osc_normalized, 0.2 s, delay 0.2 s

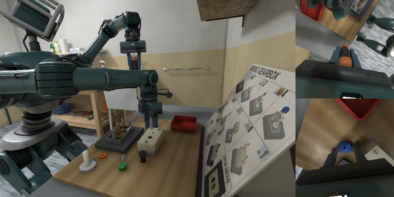R 526 -22 874, 0 0 -100, 66 -75 0, 50. L 442 101 1109, 0 -2 -100, -99 -13 0, 29. Base. Camera 641 -580 1159, -20 94 -26, 98 20 -6

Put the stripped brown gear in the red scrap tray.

[-0.001, 0.001, 0.093, 0.000, 0.000, 0.000, 0.09, 0.000, 0.000, 0.000, 0.000, 0.000, 0.000, 0.99, 0.000, 0.000, 0.000]
